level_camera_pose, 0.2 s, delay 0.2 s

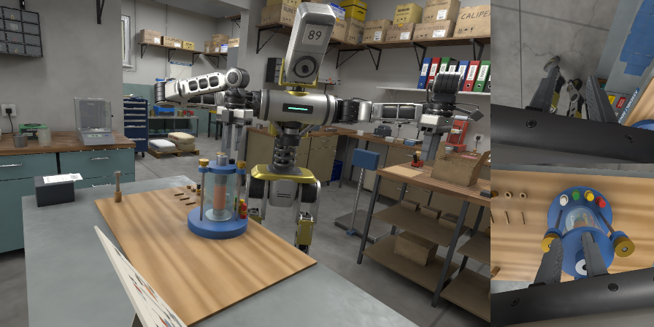R -26 186 891, 0 100 0, 81 0 -59, 26. L 559 151 814, 0 100 0, -81 0 -59, 37. Base. Camera 1301, 2 26 96, 100 -9 0
R493547473500600500581500441026 L640538453500600500419500441037 B500500500

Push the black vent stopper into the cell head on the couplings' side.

B500500491
